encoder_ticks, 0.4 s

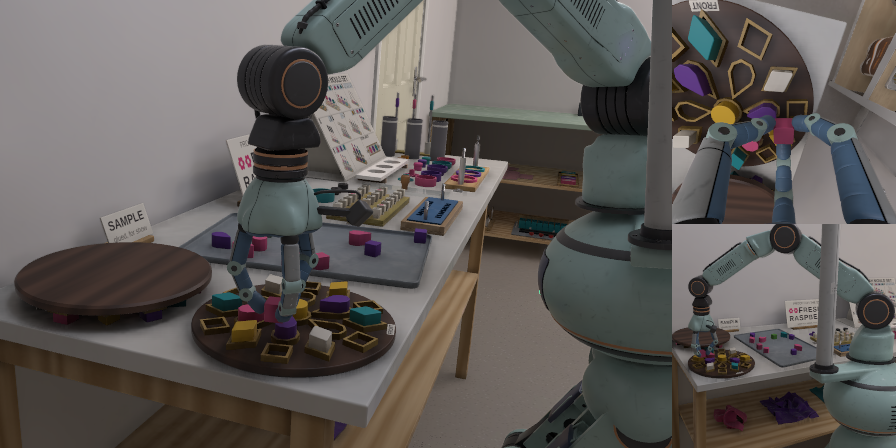R joints -58 47 78 -8 52 -15, 296 514 70, -1 -1 -100, 21 98 -1, 23, tips 0 -20 146, 17 9 147, -17 10 146. Torso joints 280. Base. Camera -58 1112 365, 41 -87 -27, -89 -44 5
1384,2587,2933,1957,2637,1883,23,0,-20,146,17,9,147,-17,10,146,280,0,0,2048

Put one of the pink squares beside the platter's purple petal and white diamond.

1365,2609,2913,1958,2633,1888,8,0,-15,144,10,6,144,-11,6,144,280,0,0,2048
